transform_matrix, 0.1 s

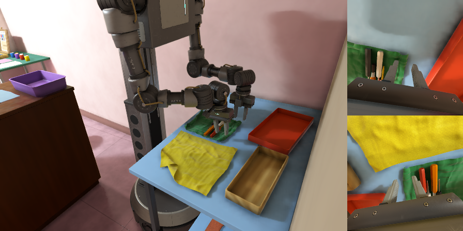R 376 -38 52, 10 6 -99, -99 10 -9, 36. L 408 129 53, -2 0 -100, 100 -9 -2, 36. Base. Camera 677 -843 623, -50 71 -49, 84 54 -7
right matrix: -0.089 -0.991 0.096 0.376 -0.994 0.095 0.061 -0.038 -0.069 -0.090 -0.993 0.052; gripper: 0.036
left matrix: 0.093 0.996 -0.016 0.408 0.996 -0.093 0.004 0.129 0.002 -0.017 -1.000 0.053; gripper: 0.036
base: 0.000 0.000 0.000

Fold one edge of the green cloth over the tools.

right matrix: -0.090 -0.993 0.083 0.377 -0.994 0.094 0.052 -0.038 -0.060 -0.078 -0.995 0.048
left matrix: 0.091 0.996 -0.016 0.408 0.996 -0.091 0.002 0.129 0.000 -0.016 -1.000 0.049
